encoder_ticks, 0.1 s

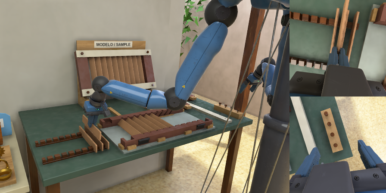R joints 38 -7 128 19 -95 -32, 419 -388 182, 52 0 -85, 0 -100 0, 94. L joints 55 16 86 12 -85 -48, 413 613 90, 33 12 -94, 13 -99 -8, 6. Torso joints 776. Base. Camera -621 845 558, 86 -42 -30, -42 -90 5
2479,1964,3502,2261,972,1682,94,2674,2228,3031,2182,1076,1506,6,776,0,0,2048

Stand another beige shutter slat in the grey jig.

2479,1964,3503,2262,972,1682,94,2602,2144,3137,2127,1095,1567,0,776,0,0,2048
